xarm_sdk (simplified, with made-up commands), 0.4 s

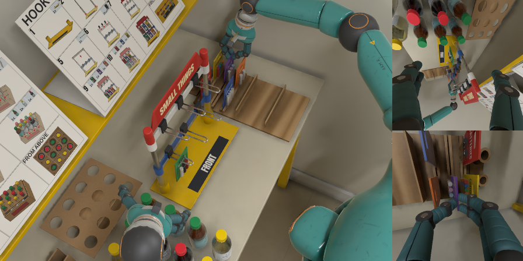R 588 -506 121, 23 6 -97, 97 0 23, 0, tips 0 -8 145, 12 7 146, -12 7 147. L 481 94 303, 36 -54 -76, 93 12 35, 126, tips 0 75 145, 12 -74 147, -12 -74 147. Base. Camera 171 353 1208, 30 -44 -85, -88 -48 -6
right.set_servo_cartesian([587.6, -506.4, 121.0, 166.9, -3.6, 90.9])
right.set_gripper_position(0)
right.move_thumb(0.0, -7.9, 145.1)
right.move_index(11.5, 7.1, 146.3)
right.move_middle(-11.5, 6.9, 146.6)
left.set_servo_cartesian([481.2, 94.3, 302.6, 155.4, 32.9, 83.5])
left.set_gripper_position(850)
left.move_thumb(0.0, 75.1, 145.4)
left.move_index(11.5, -74.0, 146.6)
left.move_middle(-11.5, -74.0, 146.6)
base.move(0.0, 0.0, 0.0)

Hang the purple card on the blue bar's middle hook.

right.set_servo_cartesian([586.7, -505.8, 149.6, 166.8, -3.6, 90.9])
right.move_thumb(0.0, 7.4, 137.1)
right.move_index(11.5, -4.9, 141.4)
right.move_middle(-11.5, -5.0, 140.7)
left.set_servo_cartesian([481.3, 94.4, 302.7, 155.4, 32.9, 83.5])
base.move(0.2, 0.0, 0.0)
